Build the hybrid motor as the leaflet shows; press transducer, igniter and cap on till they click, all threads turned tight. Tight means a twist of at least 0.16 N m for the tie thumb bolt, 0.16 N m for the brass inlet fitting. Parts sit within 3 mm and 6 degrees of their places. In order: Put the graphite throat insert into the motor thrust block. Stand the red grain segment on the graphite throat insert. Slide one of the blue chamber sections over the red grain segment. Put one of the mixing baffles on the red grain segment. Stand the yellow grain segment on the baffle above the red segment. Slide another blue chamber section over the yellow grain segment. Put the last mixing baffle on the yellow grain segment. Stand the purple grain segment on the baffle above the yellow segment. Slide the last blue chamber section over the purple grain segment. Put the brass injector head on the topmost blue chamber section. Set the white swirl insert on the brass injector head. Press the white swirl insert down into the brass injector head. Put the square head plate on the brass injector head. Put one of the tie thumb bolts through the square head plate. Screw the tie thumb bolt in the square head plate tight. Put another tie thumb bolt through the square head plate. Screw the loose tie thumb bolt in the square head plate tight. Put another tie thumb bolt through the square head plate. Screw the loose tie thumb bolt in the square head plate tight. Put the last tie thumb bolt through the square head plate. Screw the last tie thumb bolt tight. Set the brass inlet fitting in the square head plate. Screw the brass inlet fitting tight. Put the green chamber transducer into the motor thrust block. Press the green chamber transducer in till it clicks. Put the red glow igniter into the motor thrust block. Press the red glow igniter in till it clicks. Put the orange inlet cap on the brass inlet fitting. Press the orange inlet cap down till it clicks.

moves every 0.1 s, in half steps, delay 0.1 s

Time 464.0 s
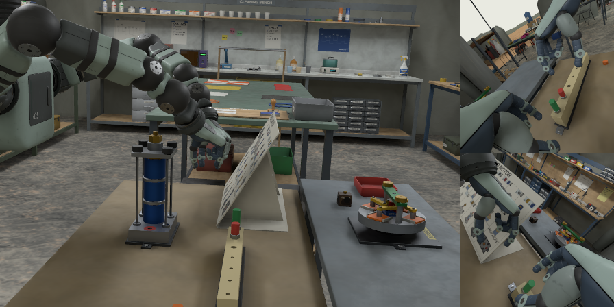C512 R488576552490594534594498534024t512514605i513565605m506536562r492534555e409503498 L489581578485593467418507557022t513485605i513438605m505463562r491466555e435514665

R560572453515510504500 L556536419487468510500t500501500i500497501m500500501
R554570458513512506500 L551540426490468510500i499494501
R543562468513512506500 L541540438490468510500t500502500
R530550478512510504500 L529536457488470508500
R516538487512510504500 L516530477488472508500
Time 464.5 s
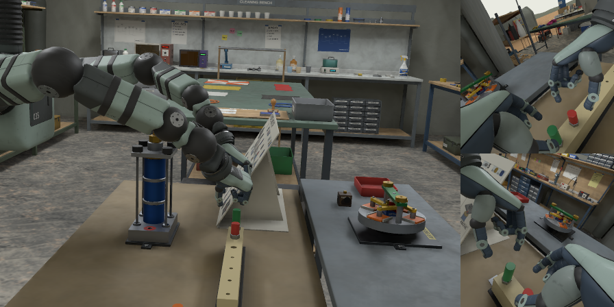C512 R502593541489588546597499525024t512514605i513565605m506536562r492534555e419521499 L502591559486588455406502534022t513484604i513437606m505463563r491466556e440527641

R505522497510508503500 L505520494491480505500
R500508500504504501500 L499508502496490502500
hold
hold
hold
hold
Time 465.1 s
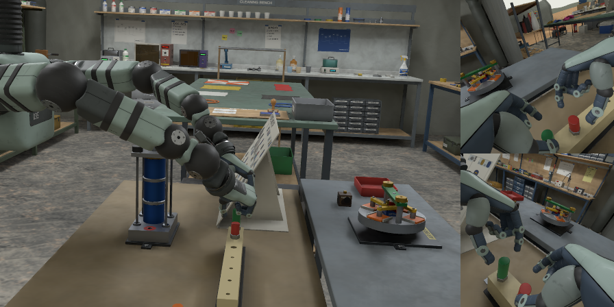C512 R504599539490585552598500520024t512514605i513565605m506536562r492534555e421528500 L504595555489585448402499519022t513484604i513437606m505463563r491466556e440533636

hold
R498496506 L498496503
R498494506
hold
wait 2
L498508503t500497500i500503500
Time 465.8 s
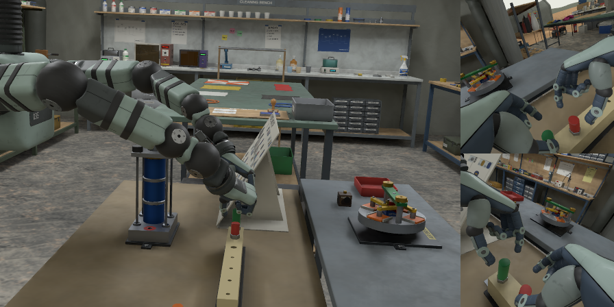C512 R505598540490585552598500520024t512514605i513565605m506536562r492534555e421527500 L504595555489585448402499519022t513484604i513437606m505463563r491466556e440532636

L496520505t500495500i500506500
L496530505t500495500
L498530503500502500500t500495500i500506500
L498524503t500496500i500506500
L498516503t499496500i500506500
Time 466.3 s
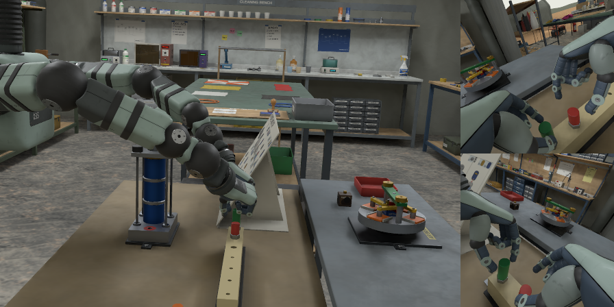C512 R505598540490585552598500520024t512514605i513565605m506536562r492534555e421527500 L504601555489585448402499520013t513479604i513444606m505463563r491466556e440536636

R498498503 Lt500496500i501506500
L496500502t500496500i501507500
Lt500499500i500504499
Lt501494498i501508497m500500498r500500498
Lt501489496i502512495m500500497
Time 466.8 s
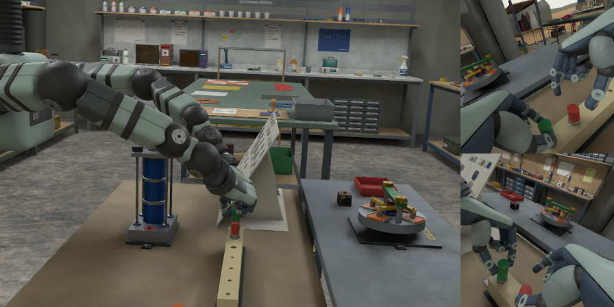C512 R505598540490585552598500520024t512514605i513565605m506536562r492534555e421527500 L504603555489585448402499520008t513476605i513448606m505463563r491466556e440537635

Lt501486496i502512496r500500497
Lt501486496i502512496m500500497
Lm500500497r500500498
Lr500500498
Lm500500497r500500498
hold
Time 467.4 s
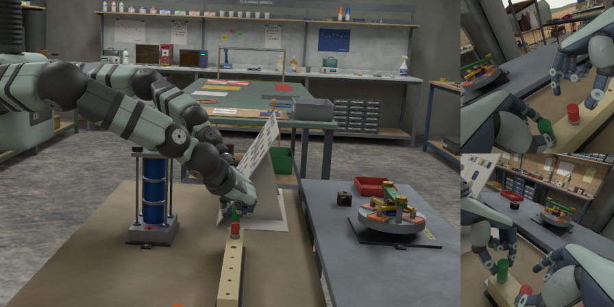C512 R505598540490585552598500520024t512514605i513565605m506536562r492534555e421527500 L504603555489585448402499520007t513476604i513449606m505463558r491466552e440537635

L498494503m500500498r500500498
L496472502500498500500m500500498r500499498
L498446503500496500500
L495418509498496499500t502487496m500500498r500499498
L489406520500496500500e498448532
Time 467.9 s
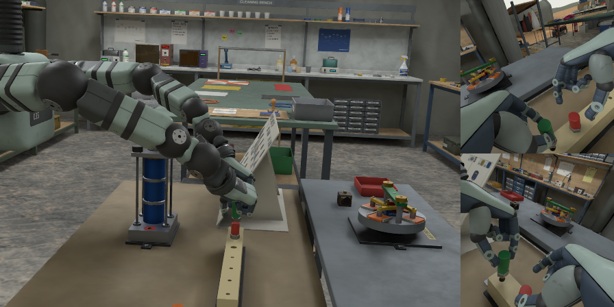C512 R505598540490585552598500520024t512514605i513565605m506536562r492534555e421527500 L504596555490585448402499518007t512476604i513449606m505463555r491465549e440534636

L478428554
L466466588500496500500m500499499r500499499
L458492607
L454502606500498500500
L443506598500498500500
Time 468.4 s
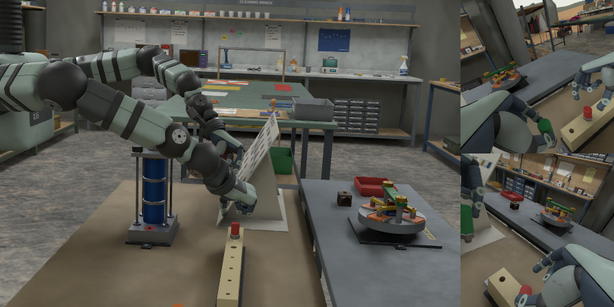C512 R505598540490585552598500520024t512514605i513565605m506536562r492534555e421527500 L498584575492585448401500515007t513475604i513449606m505462553r491464547e439522657

L429506587499496502500
L414506570e469498585
L401508554502498501500e468502572
L393508535502496501500
L389510521
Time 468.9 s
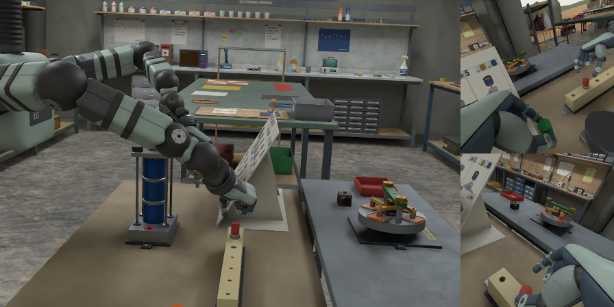C512 R505598540490585552598500520024t512514605i513565605m506536562r492534555e421527500 L480586593493585448401500512007t513475604i513449606m505462553r491464547e431520682

L389520511500498500500
L399532505500498500500
L434552493500496500500
L472566488e523550480
L493558487502498501500e519548482
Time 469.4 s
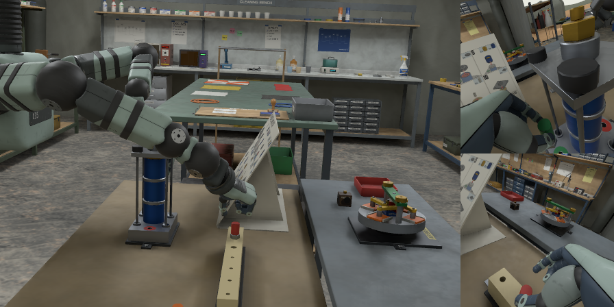C512 R505598540490585552598500520024t512514605i513565605m506536562r492534555e421527500 L454595596496585447400500508007t513475604i513449606m505462553r491464547e429522686

L499538492500498500500
L497518495500498500500
hold
hold
L499498502
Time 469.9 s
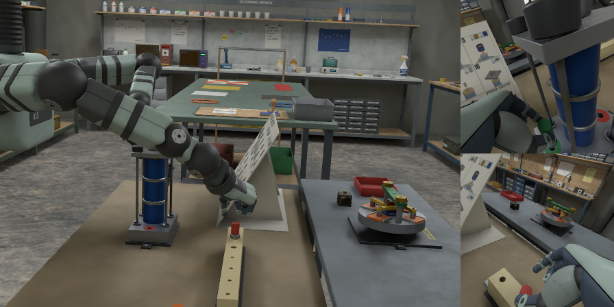C512 R505598540490585552598500520024t512514605i513565605m506536562r492534555e421527500 L454602594496585447400500507007t513475604i513449606m505462553r491464547e432529683

hold
hold
hold
L500498500
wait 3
L499500502
L499502502t503487497
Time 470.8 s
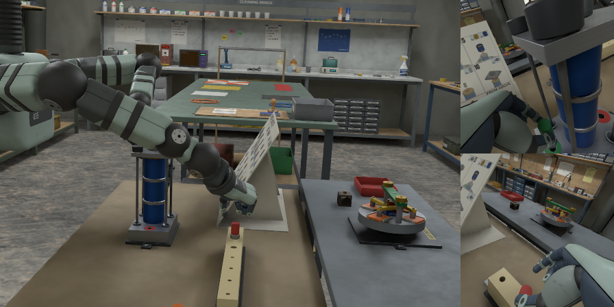C512 R505598540490585552598500520024t512514605i513565605m506536562r492534555e421527500 L454602594496585447400500507007t513475604i513449606m505462553r491464547e432529683

L499504502
L499506502502500501500
L499506502
L499508502
L499510502
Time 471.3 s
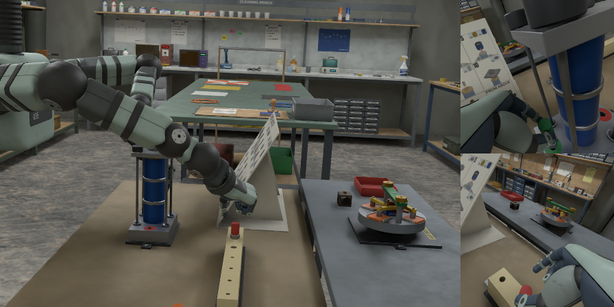C512 R505598540490585552598500520024t512514605i513565605m506536562r492534555e421527500 L454604594495585448400499507007t514475605i513449606m505462553r491464547e433530683

L499510502
L497510500
L497510500t500487496
L497508500
L499506502
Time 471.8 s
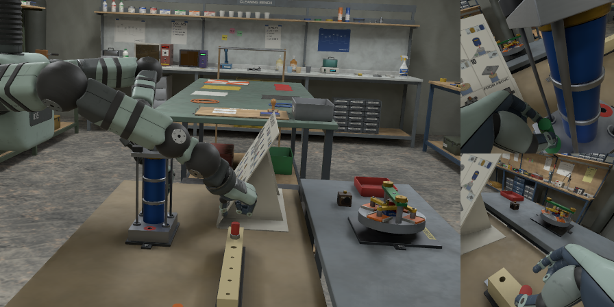C512 R505598540490585552598500520024t512514605i513565605m506536562r492534555e421527500 L454606594495585448400499507007t515475605i513449606m505462553r491464547e433532683

L499504502
hold
hold
L497500500t500494498i501507498
Lt500501500i500501500
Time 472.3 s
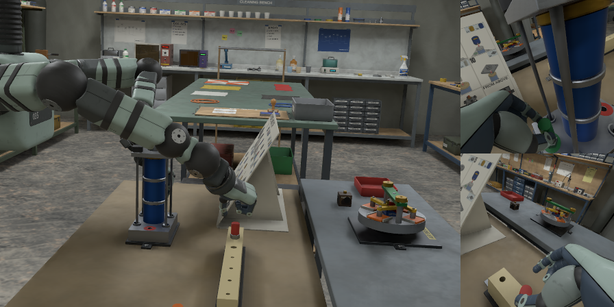C512 R505598540490585552598500520024t512514605i513565605m506536562r492534555e421527500 L455608594495585448400499507007t514475605i513449606m505462553r491464547e433533683

L497498500i500499500
L497496500i500499500
L497492500t500501500i500499500
L497486500i500499500
L500478500t500505500i500495500
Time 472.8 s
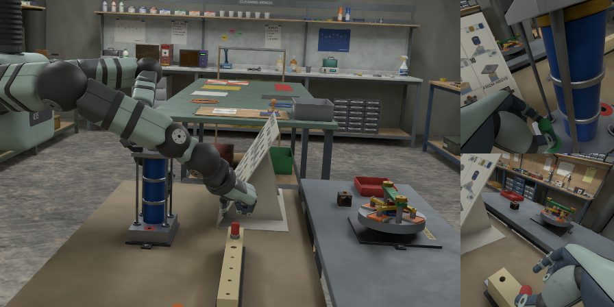C512 R505598540490585552598500520024t512514605i513565605m506536562r492534555e421527500 L454607594495585448400499507010t514477605i513447606m505462553r491464547e433532683

L500472500t499505500i499493500m500499503r500501504
L497476500t499504500m500501506r500502505
L497484500t499501500m500502507r500502506
Lt499499500r500501504
Lm500501503r500500503
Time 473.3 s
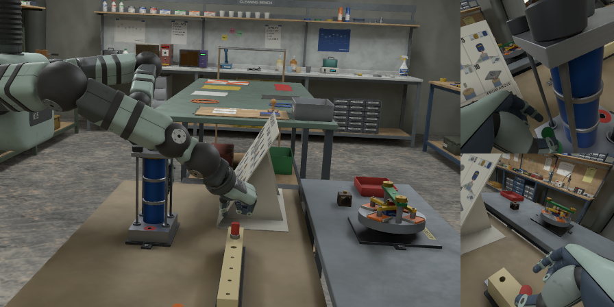C512 R505598540490585552598500520024t512514605i513565605m506536562r492534555e421527500 L454602594495585448400499507018t513482605i512440606m505463558r491466552e433528682

Lm500500502
Lm500500502
Lt500497500i500505500r500500501
L494500501t500494500i500508500
Li501508500
L494500501t500495500i501508499
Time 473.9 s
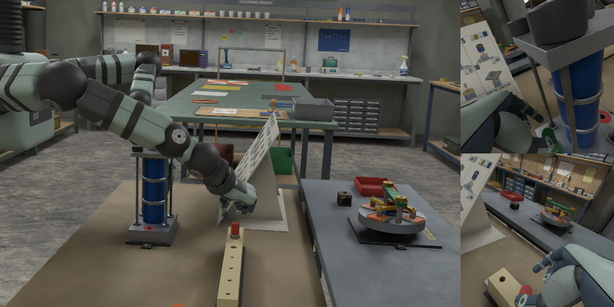C512 R505598540490585552598500520024t512514605i513565605m506536562r492534555e421527500 L454602594495585448400499507013t513479605i512443606m505464562r491466555e433528682

Lt500495500i501508500
Lt500495500i501507500
Lt500495500i501506500
Lt500495500i501506499
Lt500495500
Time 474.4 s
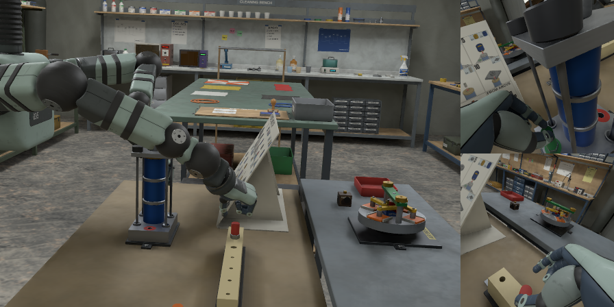C512 R505598540490585552598500520024t512514605i513565605m506536562r492534555e421527500 L454602594495585448400499507001t513472605i514453606m505464562r491466555e433528682

Lt500494499
Lt500496499i500502499
Lt500493497i501507497r500500499
Li501508497m500500497r500500497
Lt501496499i501505499
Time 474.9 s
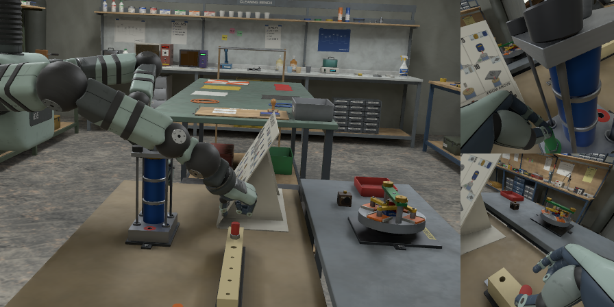C512 R505598540490585552598500520024t512514605i513565605m506536562r492534555e421527500 L454602594495585448400499507000t513466604i514457605m505464562r491466555e433528682

Lt501496499
L499500502m500500498r500499498
L502504501
L502506501i500503499
L500508503t500496499
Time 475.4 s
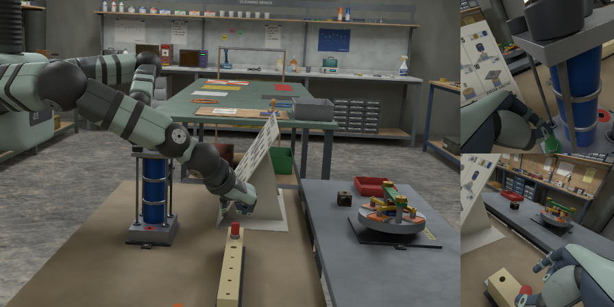C512 R505598540490585552598500520024t512514605i513565605m506536562r492534555e421527500 L454602594495585448400499507000t513467605i515459605m505464558r491465552e433528682

L499512502
L496516502t500488496i502510496
L496520502t500481491i504517491m500499498r500500499
L496524502t500480490i504518490m500500497r500500498
L497526500t500481491
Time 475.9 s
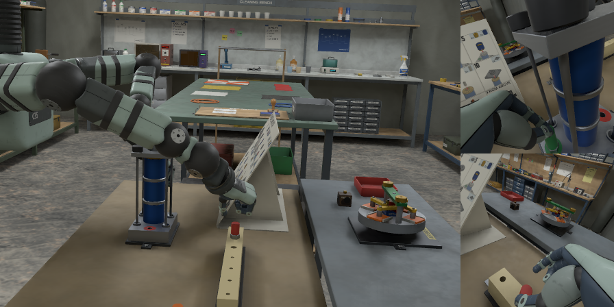C512 R504598540490585552598499520024t512514605i513565605m506536562r492534555e421528500 L454603594496585447400499507000t515466604i516459605m505463558r491465551e432529683

L497528500t500480491i504518490m500500498r500499498
L494530501m500499498r500499498
hold
Lt500479491i504518491m500499498r500499498
hold
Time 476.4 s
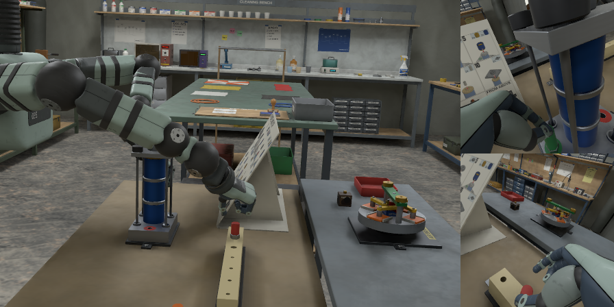C512 R504598540490585552598499520024t512514605i513565605m506536562r492534555e421528500 L454603594496584446400500507000t516466604i514460604m505462554r491464548e432530684

hold
L496524499t499481492i503516492m500500501r500500501e504520495
L497516500t498495497i501502498m500501504r500501504e502514497
L497506500t497510500i499486501m500500506r500501505e501500496
L497496500t497515501i498480501m500501508r501503506
